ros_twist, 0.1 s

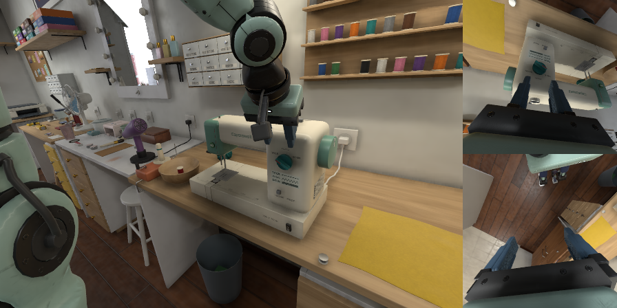R 270 -171 493, 0 0 -100, 0 100 0, 94. L 329 395 275, 31 47 -82, -80 60 4, 39. Camera 183 -5 422, 10 92 -39, 99 -14 -9

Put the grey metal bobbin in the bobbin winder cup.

right_twist: {linear: {x: 0.000, y: 0.000, z: 0.000}, angular: {x: 0.00, y: 0.00, z: 0.00}}
right_gripper: {position: 0.094}
left_twist: {linear: {x: 0.021, y: -0.051, z: -0.082}, angular: {x: -0.17, y: 0.11, z: -0.12}}
left_gripper: {position: 0.039}
